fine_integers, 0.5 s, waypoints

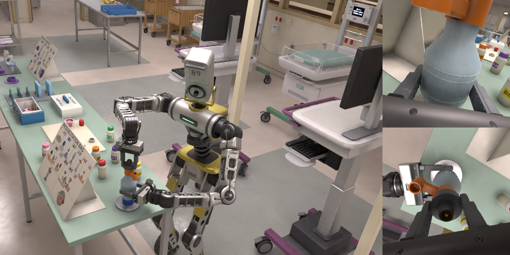R 502 1 222, 0 0 -100, 44 -90 0, 47. L 503 -6 94, 24 -97 -9, -97 -24 -1, 70. Base. Camera 1434 1038 1159, -70 -54 -46, -65 76 10
50211,65,22220,30581,7082,43,4739,50347,-600,9406,14533,-11446,13396,7035,0,0,0

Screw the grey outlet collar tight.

50180,67,22249,30050,-9076,48,4378,50393,-585,9317,14625,-11424,13319,6037,1,-1,-1
